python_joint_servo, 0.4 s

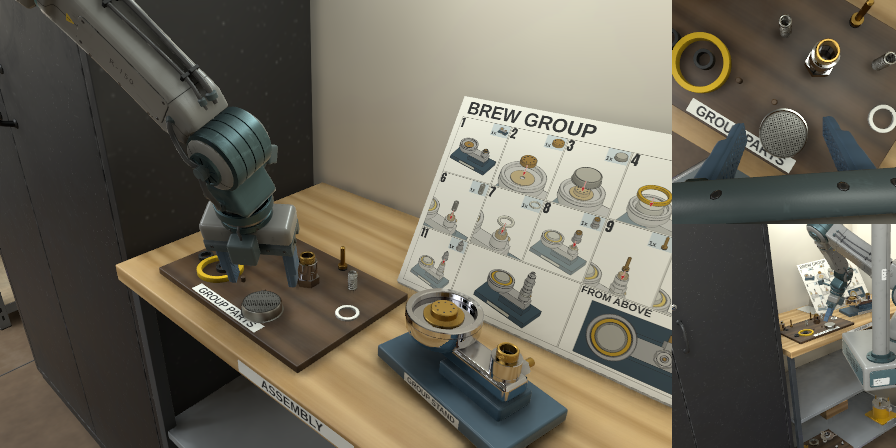R joints -63 50 -57 121 89 53 63, 501 207 68, 16 33 -93, 90 -43 0, 72. Torso joints 574. Camera 412 -429 468, 26 85 -45, 96 -29 0
arm.servo_j([-1.094, 0.865, -0.993, 2.109, 1.550, 0.923, 1.107])
arm.gripper.move(0.072)
torso.move(0.574)

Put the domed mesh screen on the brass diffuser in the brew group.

arm.servo_j([-1.072, 0.885, -0.963, 2.113, 1.591, 0.922, 1.061])
